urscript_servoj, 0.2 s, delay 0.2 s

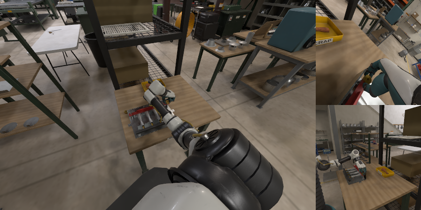R joints 23 24 77 -15 -99 84, 447 -515 71, 0 0 -100, -11 -99 0, 19, tips 15 30 124, 24 63 125, 6 64 125, -10 40 63, -21 40 57. Torso joints 440. Base. Head -42 47. Camera 51 -59 682, 50 -46 -73, -67 -74 0
servoj([0.3928, 0.4233, 1.3405, -0.2606, -1.7205, 1.4725])
rq_move(206)
set_thumb([0.015, 0.030, 0.124])
set_index([0.024, 0.063, 0.125])
set_middle([0.006, 0.064, 0.125])
set_ring([-0.010, 0.040, 0.063])
set_little([-0.021, 0.040, 0.057])
set_torso([0.440])
set_base([0.000, 0.000, 0.0000])
set_head([-0.7399, 0.8198])

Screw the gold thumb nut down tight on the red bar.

servoj([0.4520, 0.4018, 1.2631, -0.2917, -1.7824, 1.5773])
rq_move(245)
set_thumb([0.018, 0.057, 0.114])
set_index([0.022, 0.048, 0.121])
set_middle([0.005, 0.051, 0.120])
set_ring([-0.010, 0.040, 0.060])
set_little([-0.021, 0.040, 0.054])
set_base([0.000, 0.000, 0.0005])
